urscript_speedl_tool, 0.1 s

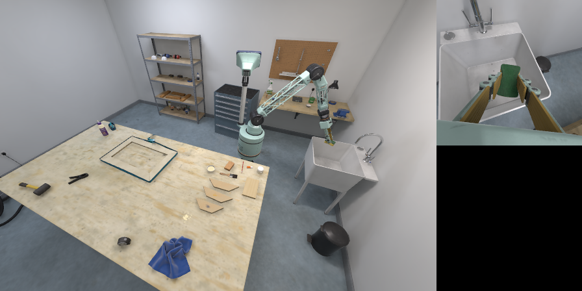R 1248 1110 1363, 39 83 -40, -72 -1 -70, 46. Base. Camera 2171, 0 66 75, 100 0 0

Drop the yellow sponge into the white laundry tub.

speedl(in_tool([-0.009, -0.079, 0.204, 0.23, -0.02, -0.42]), a=5)
rq_move(190)
set_base([0.000, 0.000, 0.00])
